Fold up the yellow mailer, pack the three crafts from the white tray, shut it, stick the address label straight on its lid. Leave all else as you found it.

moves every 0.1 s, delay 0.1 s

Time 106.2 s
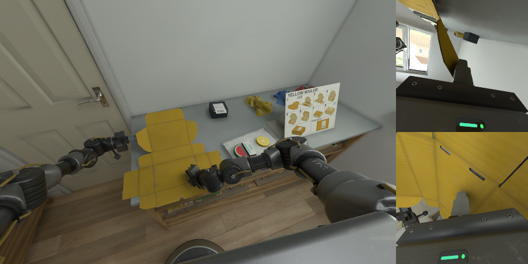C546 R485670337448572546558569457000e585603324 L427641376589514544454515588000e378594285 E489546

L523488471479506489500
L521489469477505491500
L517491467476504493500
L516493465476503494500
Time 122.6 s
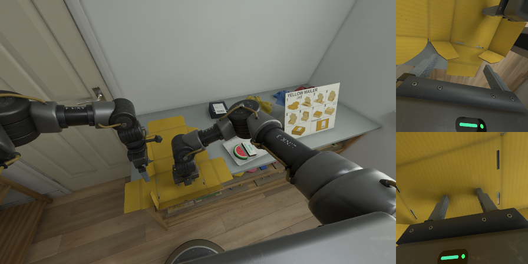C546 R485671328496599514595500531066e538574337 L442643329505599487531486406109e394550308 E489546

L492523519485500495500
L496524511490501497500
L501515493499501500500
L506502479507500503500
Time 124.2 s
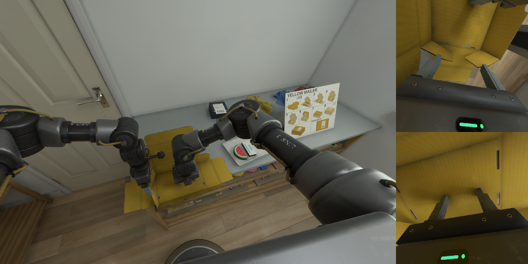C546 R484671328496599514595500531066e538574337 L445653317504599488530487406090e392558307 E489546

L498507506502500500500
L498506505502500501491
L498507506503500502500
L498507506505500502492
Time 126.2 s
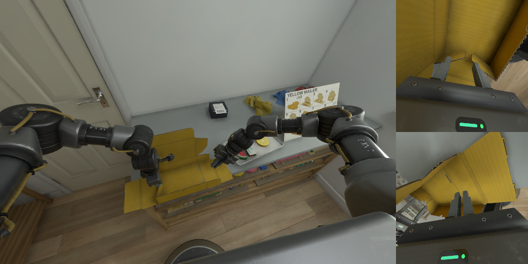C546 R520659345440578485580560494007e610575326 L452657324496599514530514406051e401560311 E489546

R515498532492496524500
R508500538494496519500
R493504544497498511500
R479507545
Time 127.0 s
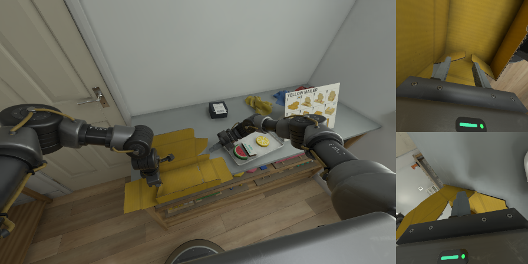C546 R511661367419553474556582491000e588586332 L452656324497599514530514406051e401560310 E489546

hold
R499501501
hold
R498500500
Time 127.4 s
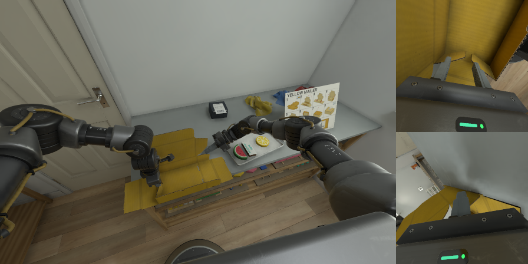C546 R510662367419553474556582491000e588586332 L452656324496599514530514406051e401560311 E489546

R499500498
R501501490501503499500
R504501476504509499500
R505500468506514496500
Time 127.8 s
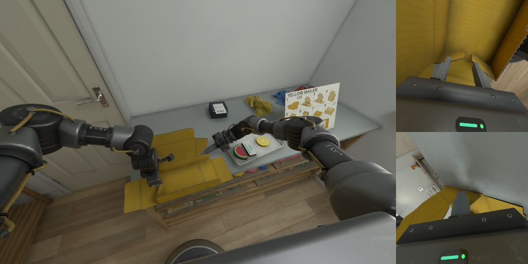C546 R510662364419554477557582491000e596587329 L452656324497599513530514406051e401560310 E489546

R503498467507517491500
R496498471506518486500
R490499475504519481500e510494497
R484500479502519478500e488493511
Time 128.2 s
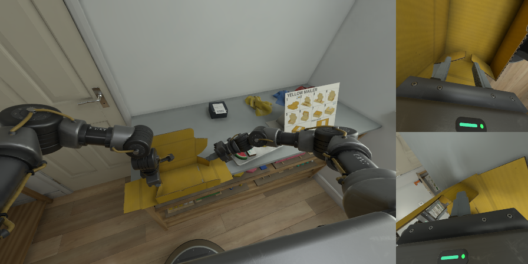C546 R509661351425567502565574483000e610587322 L452657324496599513530514406050e401560311 E489546

R477500482502520477500e465494523
R471500487503519478500
R466500493505517481500
R463500502509513486500
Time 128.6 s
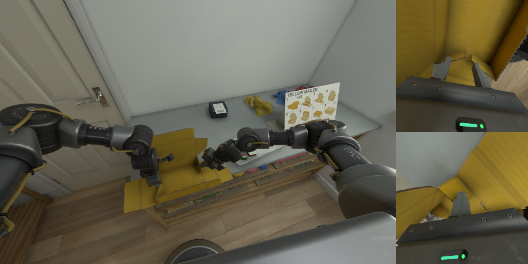C546 R501661344452585522578553466000e591584332 L452656324496599513530514406051e401560311 E489546

R463501511512508492500
R472502514511504496500
R485502509506502498500
R506501499497499500500
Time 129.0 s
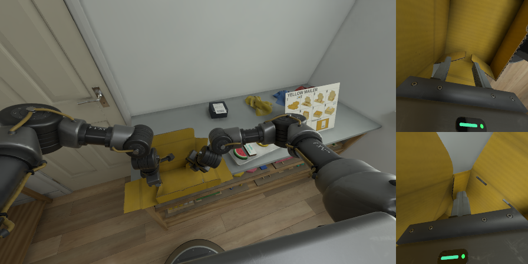C546 R488661347464585538579550464000e574586336 L452656324497599514530514406051e401560311 E489546

R529500489487496503500
R547498489481495506500
R555495495480495509500
R555494498484497509500e568485478
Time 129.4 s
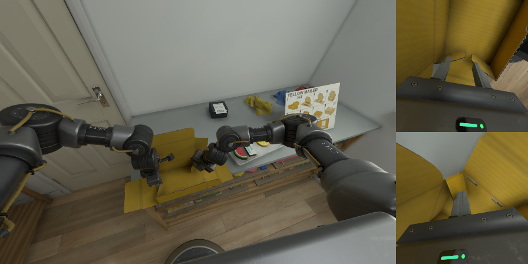C546 R501660344458588521578547459000e594583331 L452656324497599514530514406051e401560311 E489546

R556497492489500505500
R553500483492502500500
R550503476493504498500
R540504468493505498500
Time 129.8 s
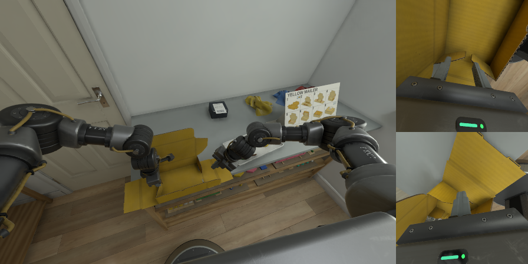C546 R523659339453588509576545452000e615578322 L452656324497599514530514406051e401560311 E489546

R526505456493505498500
R502506455493504497500
R477507465494505497500
R465505487494505496500e460508526
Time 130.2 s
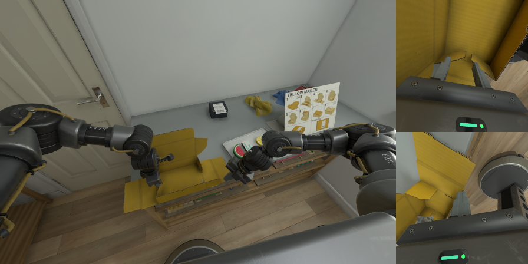C546 R530661323456590504573538443000e617581319 L452656325496599514530514406051e400560311 E489546

R471502512493504495500e458496529
R478499528493503493500e460490528
R478499529493503492500e459492525
R473499523493504492500e452493524
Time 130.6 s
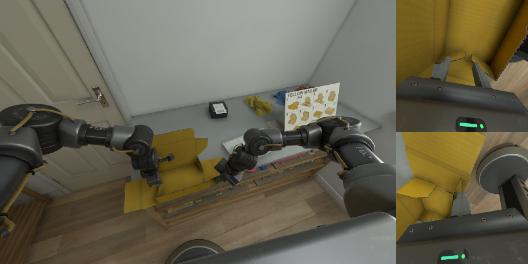C546 R519662327464593498572526436000e601579330 L452656324496599514530514406051e401560311 E489546

R468499515494505491500
R465499504494505489500
R462499495494506488500
R463500484494506488500
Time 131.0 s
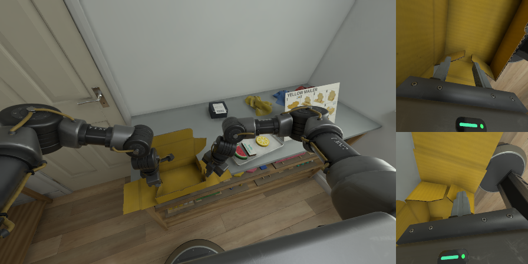C546 R507661331477597491570510429000e578577338 L452656324496599512530513405052e400560310 E489546

R468502475494506488500e440492508
R480502477495505490500e455488505
R491500487498503495500
R507499503
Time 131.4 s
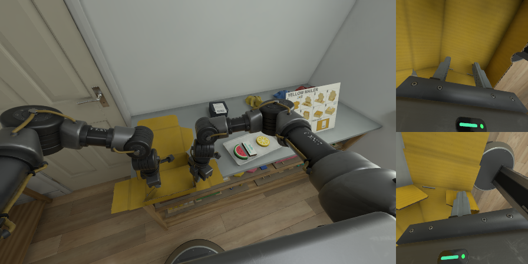C546 R498661323491599485564494424000e561573339 L452659323496599512530513406052e402561310 E489546

R522500521
R534499527
R543497521
R541496508503495502500
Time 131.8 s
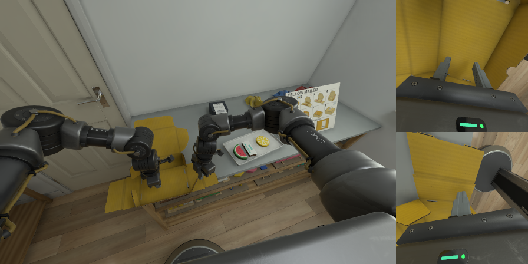C546 R506661330491599485564495423000e571571339 L452658324496599513530513406052e401561310 E489546

R532498498509487505500
R523500492514480508500
R520501491516477509500
R519501492517477510500
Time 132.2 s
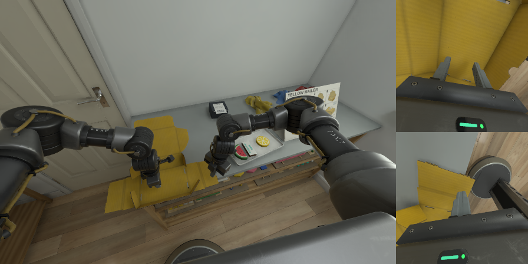C546 R519660330485599497578510438000e589571337 L452658324496599513530513406052e401561310 E489546

R519501491516478510500
R520501491516478509500
R520501491516477509500
R519501491516477510500
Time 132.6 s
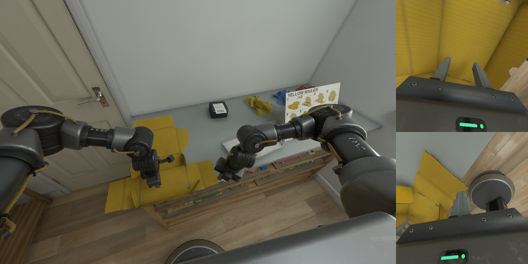C546 R527660326470595512590532470000e608576327 L452658324496599513530513406052e401561310 E489546

R519502492516477510500
R518503493516477510500
R517504494516477510500
R519513496512482513500
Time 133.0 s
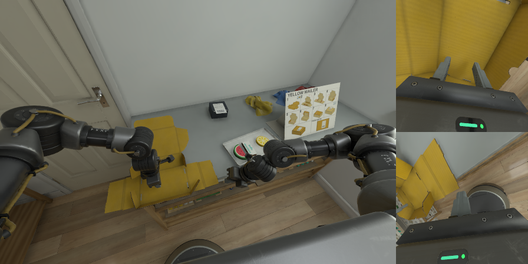C546 R534661323453586519588546509000e629580308 L452658324496599513530513406052e401561310 E489546

R524528499505490519500
R524542505500496520500
R516551513499499515500
R504543517499499508500
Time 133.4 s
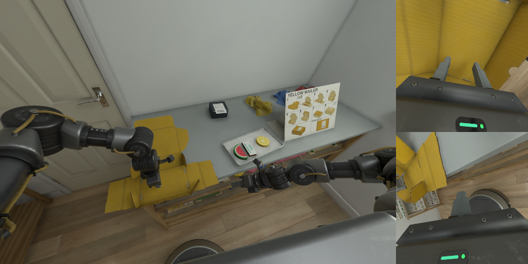C546 R543674324433572518574564523000e636586296 L452658324496599513530513406052e401561310 E489546

R496524517
R493506517
R493500516
R495499512
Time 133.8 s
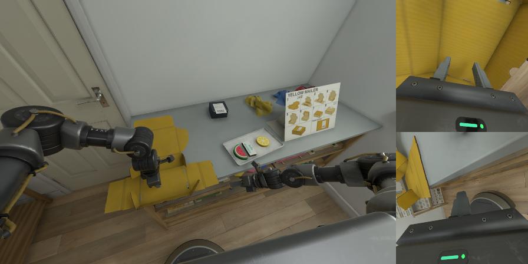C546 R542682331429569517570567523000e632591299 L452658324496599513530513406052e402561310 E489546

R498500507
R499500502
hold
hold
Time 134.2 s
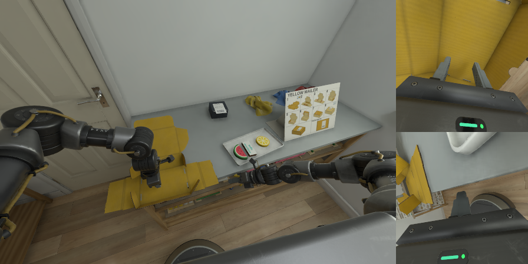C546 R541682333429569517571567523000e631591300 L452658324496599513530513406052e401561310 E489546

hold
R506498486501500497500e506493497 L493509501496501499500
R512494472502500494500 L487519503493503498500
R515483470502500493500 L483524503491503497500
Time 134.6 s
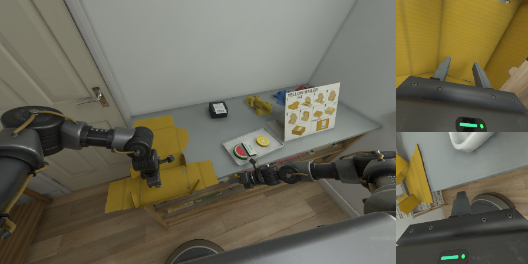C546 R542682331430570517571566523000e631590300 L451659324497599511530512405052e400562310 E489546

R513473476502500493500 L485523502492503497500
R507466482502500493500 L490519502495502498500
R499464484502500493500 L496515501
R492464486502500493500 L499511500
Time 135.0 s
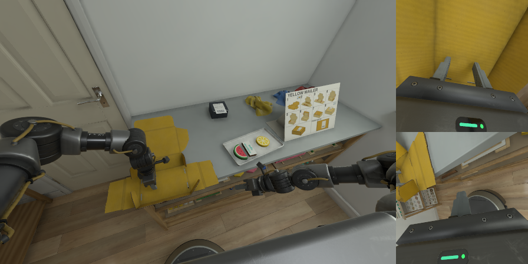C546 R547671320439577520579556525000e640580294 L446669325501600500526500403052e397569307 E489546

R488466487501501494500 L501510499
R487478491493506497500 L505506499
R486492494485513501500 L510506499500499500500
R486500497480517503500 L516506500
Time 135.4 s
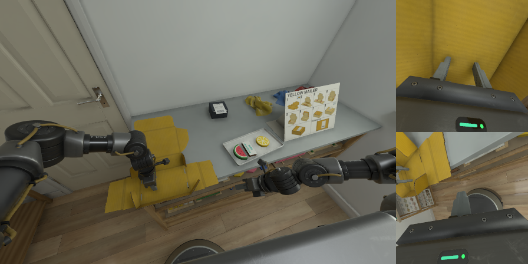C546 R543660316445581520583552518000e639578298 L446671326500600500526500403052e398570308 E489546

R487501497479517504500 L521506500500498500500
R488500497479517503500e487500518 L523506499500498500500
R505500502507495499500e504499494 L500500501500500500500
hold
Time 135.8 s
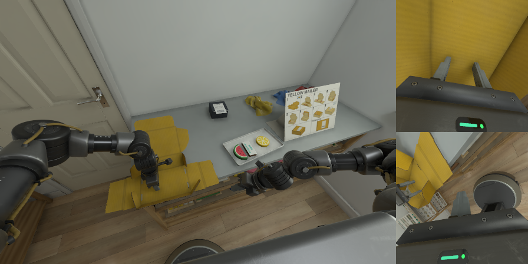C546 R537659314444583510581556485000e635578302 L448671325500600500527500404051e399570308 E489546

R508501501509492498500
hold
L499500500
R491501499497503500500 L498501500
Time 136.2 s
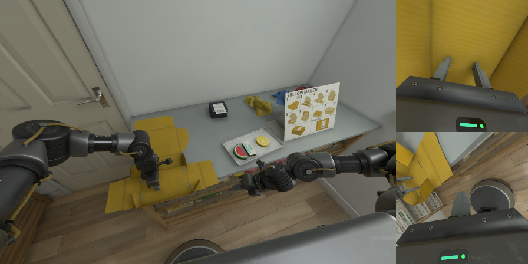C546 R540660315445582515583555502000e637578300 L448671325500600500527500404052e399570308 E489546

R476501497490510502500
R463502496484516503500 L499503500
R457502496481519503500 L500504500
R457502496481519503500 L500505500
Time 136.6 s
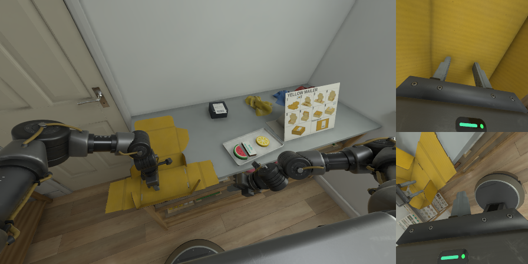C546 R532660314445582512581557485000e630582306 L448671325500600500527500404052e399570308 E489546

R457502498483517503500 L500506500
R456503503487513503500e459511528
R456504509493506501500e456509527
R459503515496503499500e456504526
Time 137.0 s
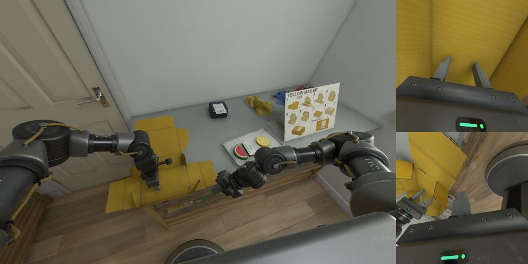C546 R512661314443582505571552453000e610589321 L448671326500600500527500404052e399570308 E489546

R468498520494503497500
R476494521490506495500
R478492518486508492500
R476493512484510489500
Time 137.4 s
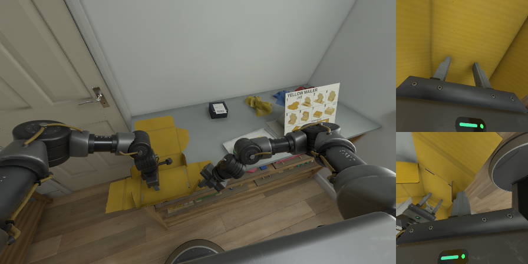C546 R501661320446584501570546445000e598587328 L448672326500600500527500404052e400571308 E489546

R473494506483512486500
R472495499484512486500
R473496491486511487500
R477499484488510489500
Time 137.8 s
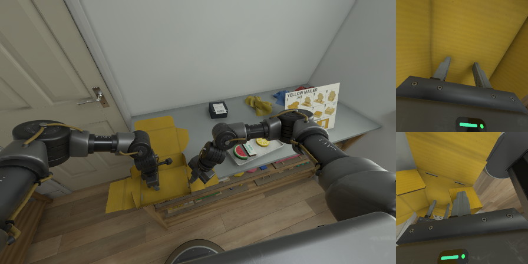C546 R489658322462592487565516426000e572580338 L448672326500600500527500404052e400571308 E489546

R481502479490508491500
R484506476493505493500
R487510475497502494500
R492510479499500496500
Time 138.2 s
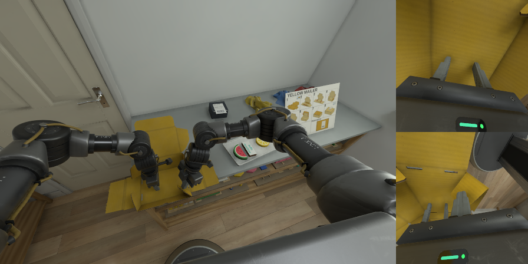C546 R481660313472593478558499419000e558582337 L448672326500600500527500404052e400571308 E489546

R496506489
R499502498
hold
R502497507 L497498499499500500514
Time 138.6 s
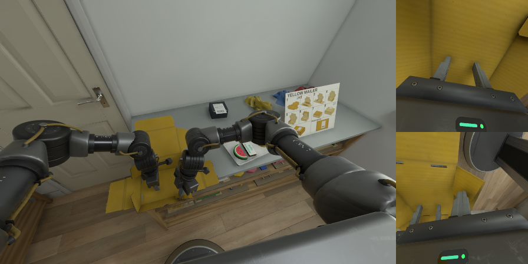C546 R480662309474594478558497419000e555583337 L448672326500600500527500404052e399571308 E489546

R507488520 L490480498497500499500
R514480531e517477508 L483461497496500499528
R520478532 L477453497496500498500
R517482526502495500510 L473456498496500499516
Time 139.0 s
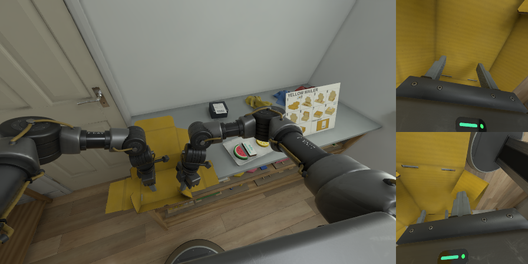C546 R484656317474594478558497419000e562576339 L444662324501600496526496404080e392562306 E489546

R504489517506485500509 L468459501495500499500
R491494510509476500515 L463465506494500498515
R485497506511473500500 L459474514495500498500e479475488
R485497506511472500514 L465484510496499499500e486480491
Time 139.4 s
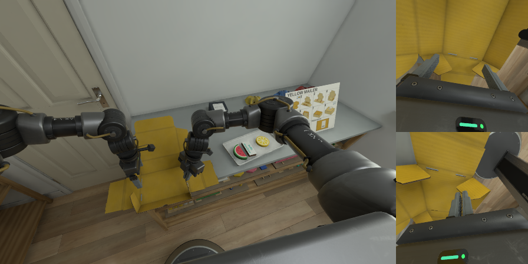C546 R484652324479596481575504434010e556569340 L430646326503599490526489404109e382551300 E489546

R487497506511472501500 L484492493498496500500e489486492
R488499504512471500520 L500497482499495500500e493491494
R486505499513470497500 L504499487
R482510496514468494526
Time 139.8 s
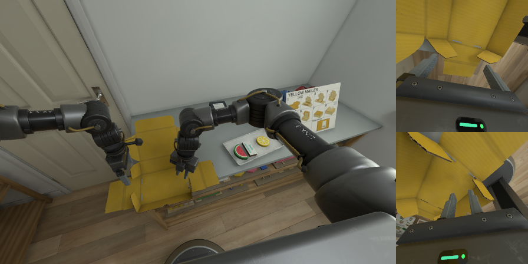C546 R479651325485598489595512471042e544564339 L424643323505599487531486406109e379546298 E489546

R480513494514467493500 L499502499
R480514494514468494526
R483516492513472495500
R485522489510479496525e464506484
